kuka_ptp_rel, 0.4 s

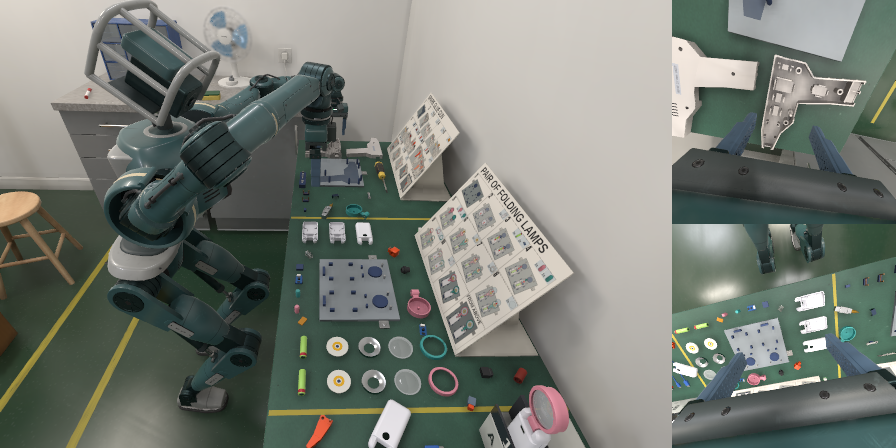R joints 136 26 -104 91 -49 97 -118, 406 -93 284, 0 0 -100, 0 100 0, 110. L joints 113 63 -120 48 103 -90 72, 476 608 88, 0 0 -100, -100 0 0, 74. Torso joints 264. Base. Camera 411 -849 695, 5 79 -61, 100 -3 4

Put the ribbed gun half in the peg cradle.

L: PTP_REL {A1 -5.00, A2 -0.19, A3 1.00, A4 -0.67, A5 0.95, A6 3.86, A7 -0.32}
